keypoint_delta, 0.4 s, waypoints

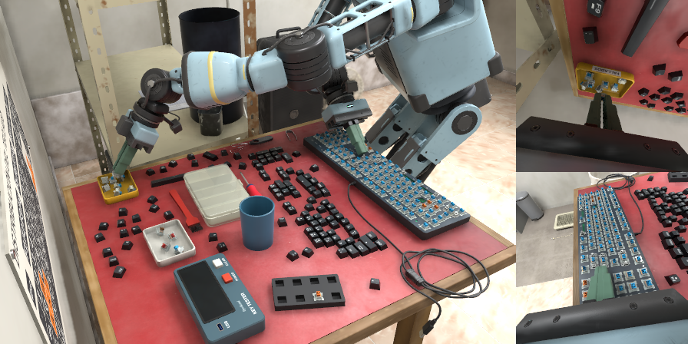R 239 562 970, 31 66 -69, -89 -6 -46, 0. L -323 538 871, -53 81 -26, 43 0 -90, 6. Base. Camera 1346, -1 54 84, 100 2 0

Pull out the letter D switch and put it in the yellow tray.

R499518500498509508498509508 L503521497507509511512509500 B500500500
